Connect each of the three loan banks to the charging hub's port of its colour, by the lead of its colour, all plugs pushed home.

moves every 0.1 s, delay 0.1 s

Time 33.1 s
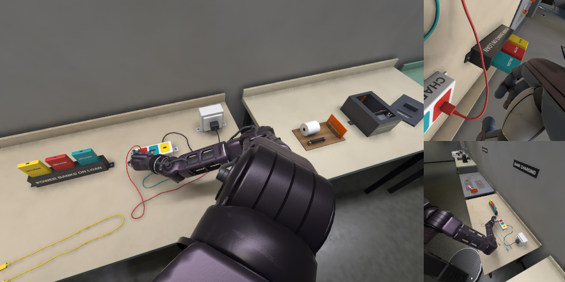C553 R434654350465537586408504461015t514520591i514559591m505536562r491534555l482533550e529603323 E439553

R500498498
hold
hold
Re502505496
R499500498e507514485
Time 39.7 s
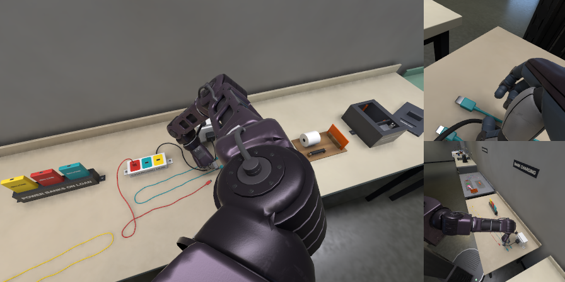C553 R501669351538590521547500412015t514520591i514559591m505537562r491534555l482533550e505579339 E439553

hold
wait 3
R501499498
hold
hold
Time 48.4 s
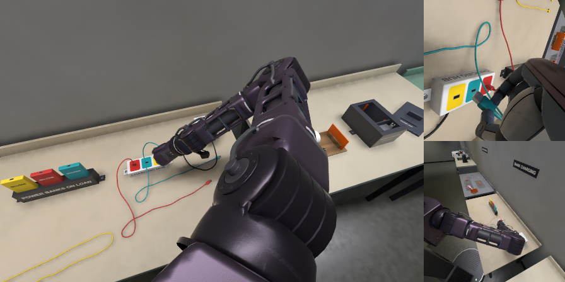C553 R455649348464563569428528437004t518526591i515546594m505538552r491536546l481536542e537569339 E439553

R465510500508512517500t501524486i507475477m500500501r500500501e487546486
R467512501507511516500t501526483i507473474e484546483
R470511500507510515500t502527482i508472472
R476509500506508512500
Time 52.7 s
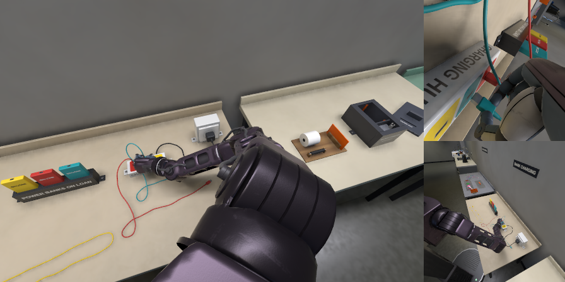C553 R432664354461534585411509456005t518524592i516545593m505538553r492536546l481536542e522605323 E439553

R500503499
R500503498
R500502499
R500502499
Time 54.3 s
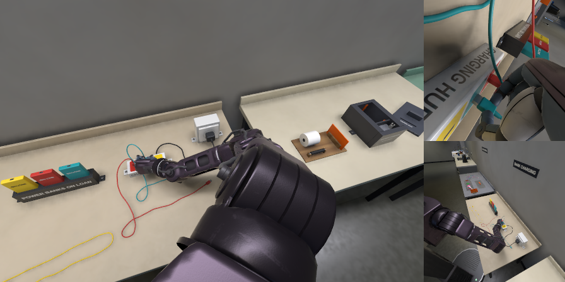C553 R433666354461534586411509456004t517525592i515546593m505538553r492536546l481536542e522606322 E439553

hold
hold
R501502496
R502504497
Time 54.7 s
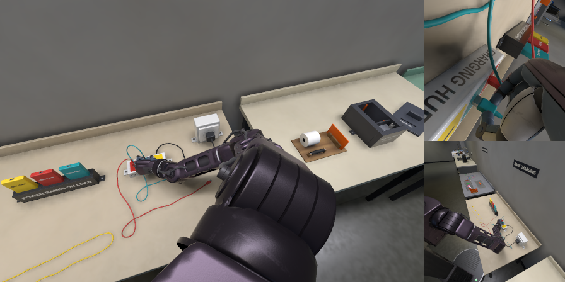C553 R433666353461534586411509456004t517525592i515546593m505538553r492536546l481536542e523606322 E439553

R502505497
R503506497
R503506497
R503506498
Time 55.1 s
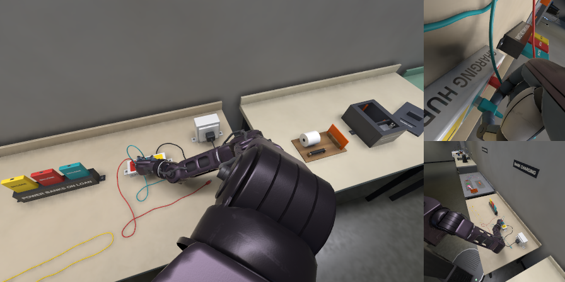C553 R433666353461534586411509456004t516526592i515547593m505538553r492536546l481536542e523606322 E439553

hold
hold
hold
R503505498
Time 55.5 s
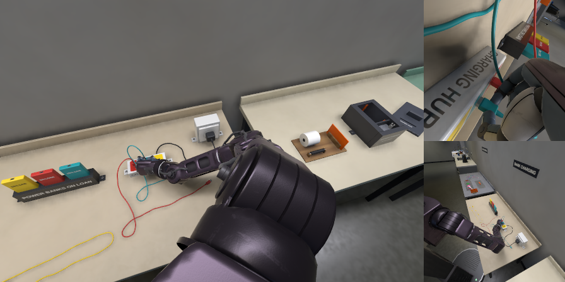C553 R433667354461534586411508456004t516526592i515547593m505538553r492536546l481536542e523606322 E439553

R503506498
R504507498
R504508498
R504509498t506526482i509471470
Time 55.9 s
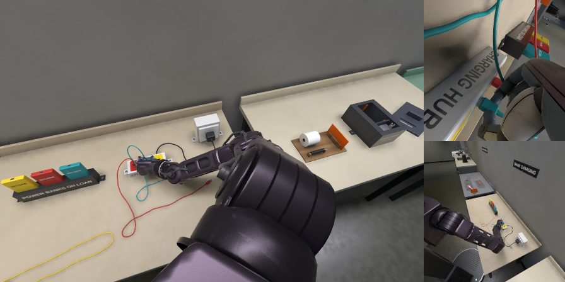C553 R434667354461534586411508456004t515527592i515548593m505538553r492536546l481536542e523607322 E439553

R505508498t504526480i508470473
hold
R504507498
hold
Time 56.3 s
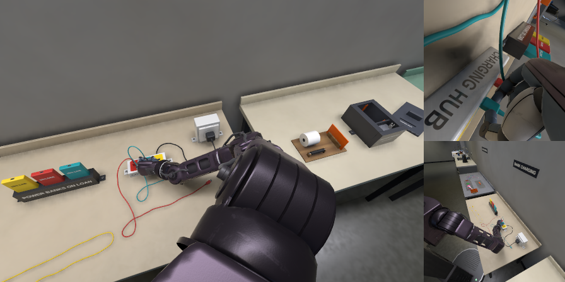C553 R434668354461534586411508456003t514528591i515550594m505538553r492536546l481536542e523607321 E439553

R503506497
hold
R502505497t504522484i507472477m500499501r500500501l500499501
R502503498500500499500t503512493i504484488m500499504r500500503l501498502
R501501498t501497499i500502496m500499506r500498507l501499504
R501499498500500500500t500491501i499509498m500498507r500499504l501499504
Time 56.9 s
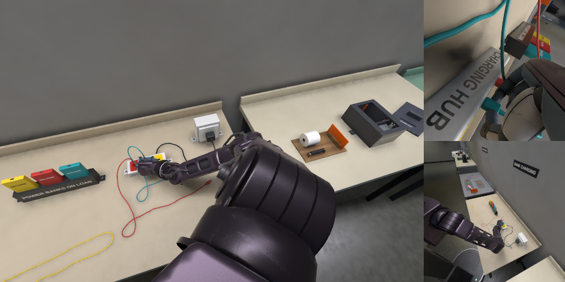C553 R434668354461534586411508456003t514528591i515550593m505537555r492536548l482534544e522607321 E439553

R501497497t500490502i499510499m500499506
R501496497t500493501i499508500m500500504r500500502
R502494495t500498499i500502500l500500501
R503492491t500501499l500500501e506494505
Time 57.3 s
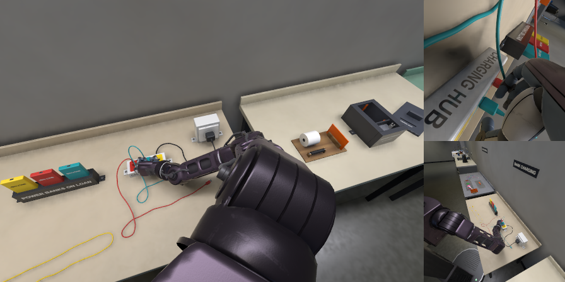C553 R435667353461534585411508456017t514519591i514560591m505536562r492535553l482534547e523607321 E439553

R506487485r500500502l500500501
R509482479i500499500l500500501
R511480476l500500501
R511479475r500499501
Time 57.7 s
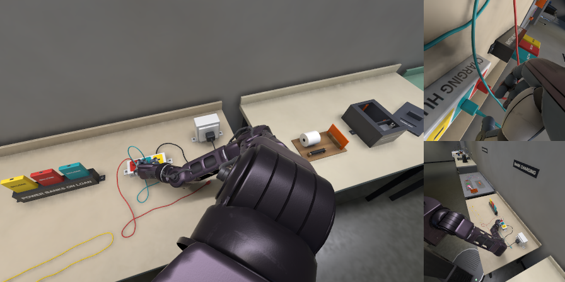C553 R438661346461534585411508456015t514520591i514559591m505536563r492534555l482533549e528603323 E439553

R509482479
R506487484
R503492490l501499501
hold
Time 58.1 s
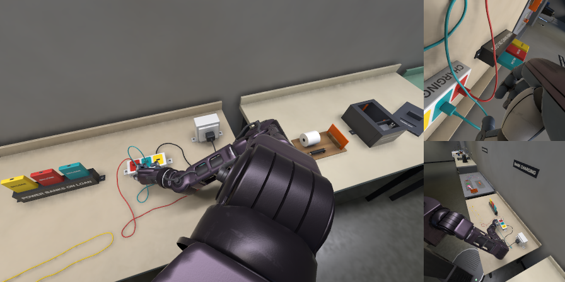C553 R441655338461534585411508456015t514520591i514559591m505536563r492534556l482533549e533600325 E439553

hold
hold
R502499499500498498500t500502499i500498499
R505499499499495494500t500507498i501494498m500500498r500500498l500501499
R510499499498491489500t500503499i500497499m500500499r500500499l500501500
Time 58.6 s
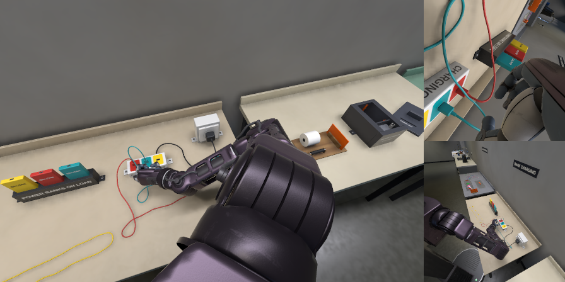C553 R442654338460535585412510454013t514521590i514558591m505536562r492533556l482533550e534598326 E439553

R514499499498487485500t501507498i501494498m500500498r500500498l500500498
R516498499497485482500t500497501i499503501m500500501r500500501l500500501
R517498499497484481500i499503502
R517498499497483480500l500500501
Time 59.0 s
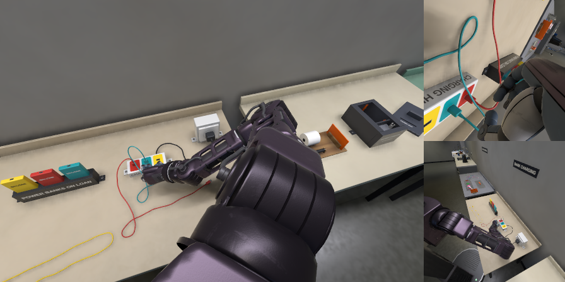C553 R447655337455545577423524441006t515526589i515553590m505536561r492533554l482533549e535588332 E439553

R518498499497483480500
R517498499497483480500
R517499499496484480500
R516498499496484481500
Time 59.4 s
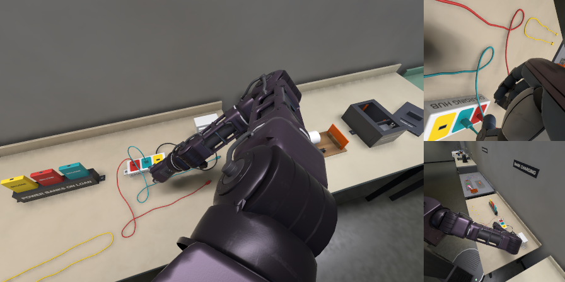C553 R454654337453561564448539424012t514522590i514557592m505536562r492533556l482533550e534574339 E439553

R516498499497484481500
R516499500498484481500
R517499499498484480500e489488504
R516499498497483479500e492496502
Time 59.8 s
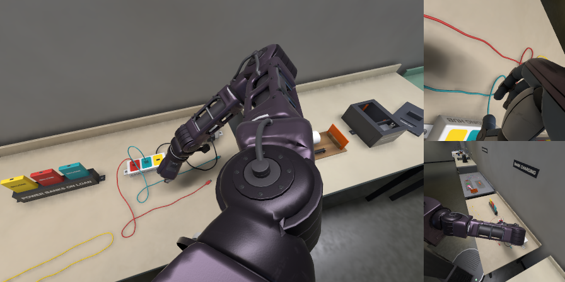C553 R462654336459577549481546413012t514522590i514557592m505536562r492533556l482533550e528562343 E439553

R516499497496483479500e490498502
R515498497496483480500
R516499497496483480500
R517503498497483480500
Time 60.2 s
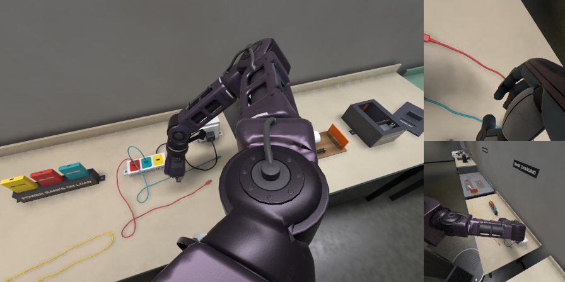C553 R469654335470588538511543410012t514522590i514557592m505536562r492533556l482533550e525561343 E439553

R517507498497484480500
R518511498497484480500
R519515498497484480500
R520517497498484481500e476516497
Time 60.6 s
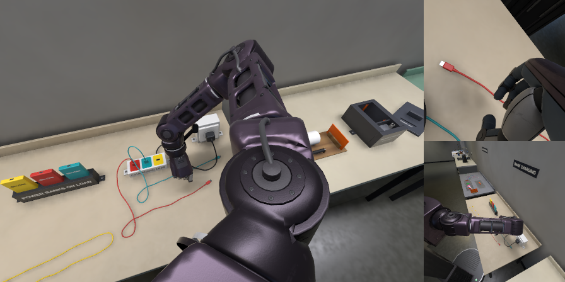C553 R477657334488595528543530415012t514522590i514557592m505536562r492533556l482533550e516563344 E439553

R521518497498483481500e476520495
R520517496498484481500e475519494
R518516497498485482500e474517493
R514512497498488486500e478512494
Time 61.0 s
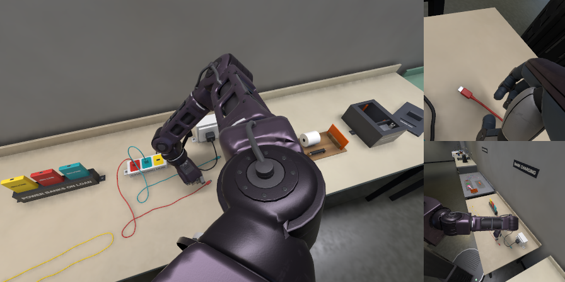C553 R486664333508597524567512427012t514522590i514557592m505536562r492533556l482533550e506570342 E439553

R509508498499492491500e484508495
R505504498e491504497
R502501499500499498500
hold
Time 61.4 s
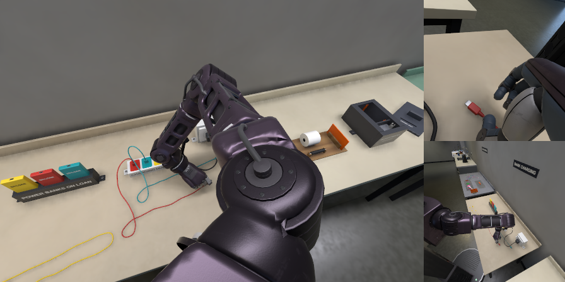C553 R491668333519595524577500436012t514522590i514557592m505536562r492533556l482533550e499573340 E439553

hold
hold
R501503499500502501500
R503507498500505500500
R506513498500509500500
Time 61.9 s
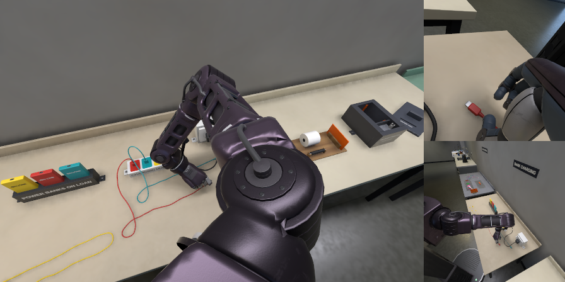C553 R491669333520595523576500435012t514522590i514557592m505536562r492533556l482533550e499575340 E439553

R508517498500512500500
R509519499501513500500
R508519499501511500500
R504516498500507501500
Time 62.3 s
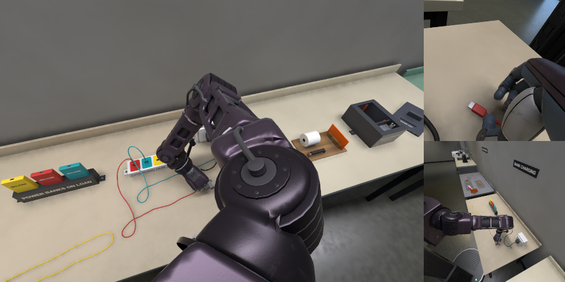C553 R494676332524595520564500423012t514522590i514557592m505536562r492533556l482533550e500580338 E439553

R502512498500504501500
R501507499
R500504499
hold
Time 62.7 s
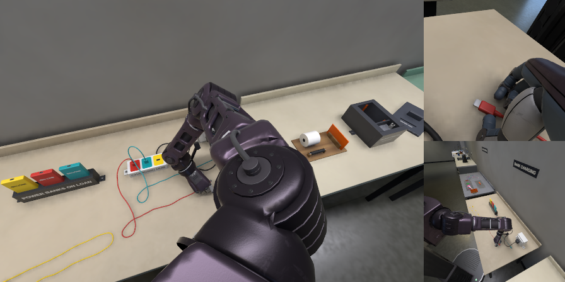C553 R495681332525595519560500420012t514522590i514557591m505536562r492533556l482533550e500583337 E439553

Rt500500501i500501501
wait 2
Rt500504501i500496501
hold
Ri500496501
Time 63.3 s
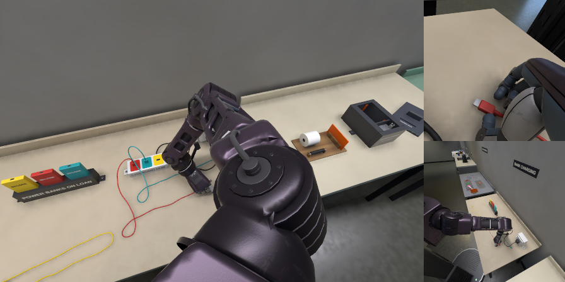C553 R495681332524595519560501420010t515523590i515555591m505536562r492533556l482533550e500583337 E439553

Rt499503501i500496501
Ri500496501
Rt499498500i500496500
Ri501496500
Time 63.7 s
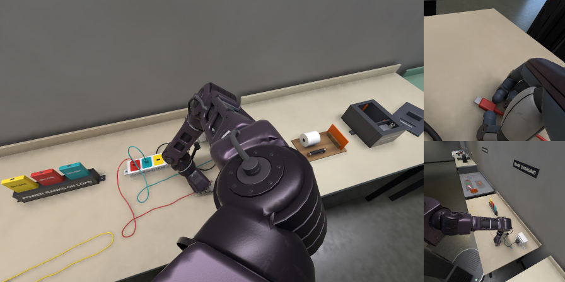C553 R495681332524595519560501420005t515526590i515551591m505536562r492533556l482533550e500583337 E439553

Ri500496501
Ri500496501
Rt499503500i500498499
Rt501514494i502489493m500500498r500500498l500500498
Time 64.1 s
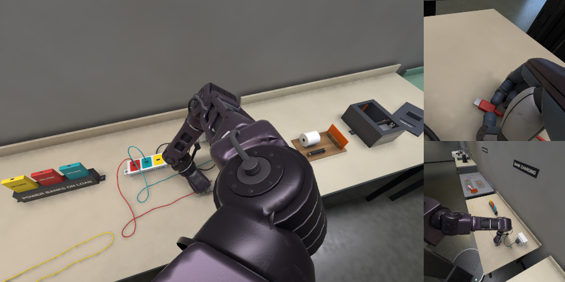C553 R495681332524595519560500420005t515524590i516546591m505536562r492533556l482533550e500583337 E439553

Rt502523488i504482486m500500497
R500501500t503525485i505480483r500500497l501500498
R501499500t503526484i505478481m500500497l501500498
R500495499t503526483i505477480r500500498
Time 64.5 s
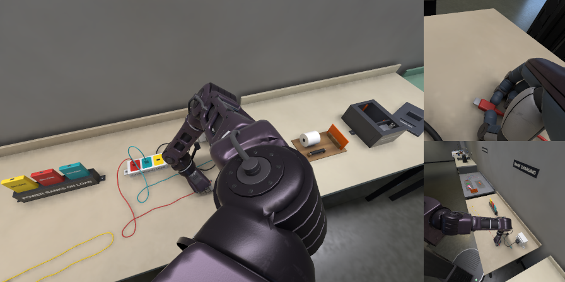C553 R495681332524595519560501420002t515527590i516547591m506536560r492533554l482533548e500583337 E439553

R499488499500501501500m500500497r500500498l500500498
R497480498501504504500t503522485i505479483r500500498l500500498
R496473497503506508500t502517489i504482487m500500497r500500498
R495468496504509511500t501513493i503486491r500500498l500500498e528469513
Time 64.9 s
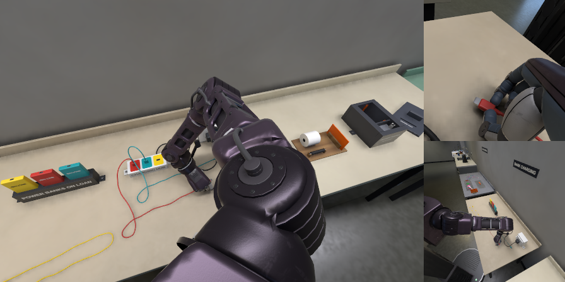C553 R495676332522596519558502419002t515527591i516547592m506537556r492533551l482533546e503579339 E439553

R494465496504511512500t501512493i503487491m500500498r500500498
R493465496504511512500t501515491i504485489m500501498r500501498l500501498
R493466496504511512500t501517489i504483487
R493472497503509511500t502520487i505481485
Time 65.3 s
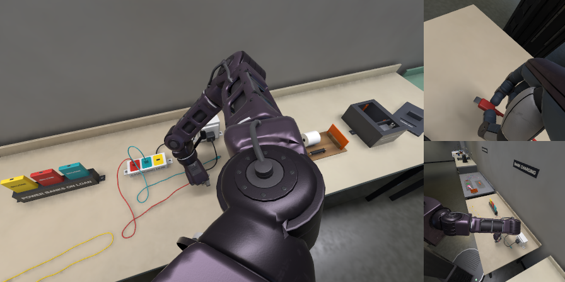C553 R492663331509597522545516412002t516527590i515547592m506537554r492533549l482534544e516566343 E439553

R495480497502507508500t502522485i505479482r500501499l500501500
R497488498501504504500t502522486i505479483
Rt501517489i504483487m500501499l500501499
Rt500513493i503487491r499501499
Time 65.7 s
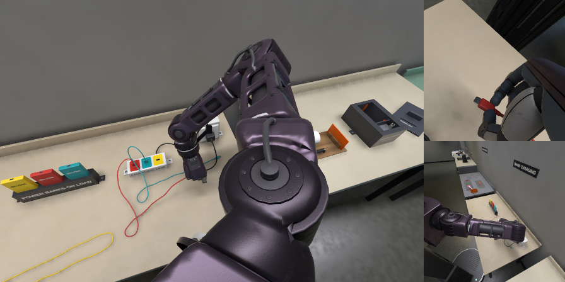C553 R489654330500597525533524409002t516527591i516547592m506538553r492535547l482535543e526561343 E439553

Rt500512493
hold
hold
hold
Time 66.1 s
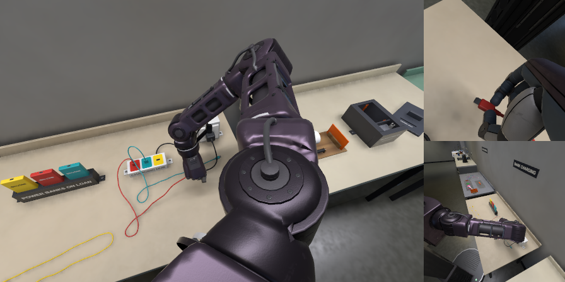C553 R489653330500597525533524409003t515527590i515547592m506539552r491535547l482535542e526561343 E439553

B501502500
B505509500
B510520500
B516530500
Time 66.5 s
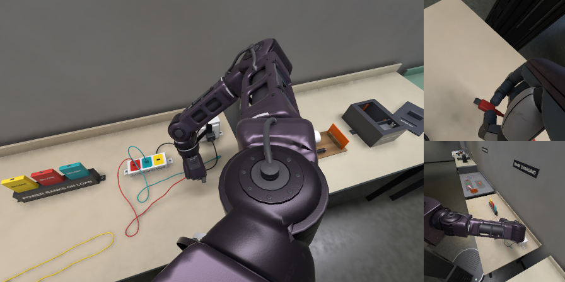C553 R489654330500597525533524408003t515527590i515547592m506539552r491535546l482535542e525561342 E439553

B521539500
B525547500
B528553500
B530557500
